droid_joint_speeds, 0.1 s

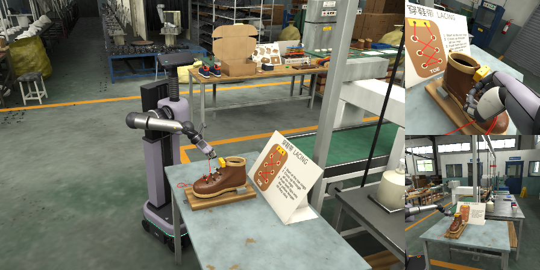R joints 139 63 45 103 -84 -44 63, 560 -209 188, 11 47 -88, 96 -28 -2, 0, tips 15 33 90, 16 44 92, 6 37 57, -8 35 51. Torso joints 676. Base. Camera 1423 -1220 968, -61 66 -44, 74 68 -1

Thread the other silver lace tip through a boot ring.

[-0.26, -0.32, 0.07, 0.29, -0.49, 0.02, 0.25, 1.00, 0.000, 0.000, 0.000, 0.000, 0.000, 0.000, 0.000, 0.000, 0.000, 0.000, 0.000, 0.000, 0.005, 0.000, 0.000, 0.00]
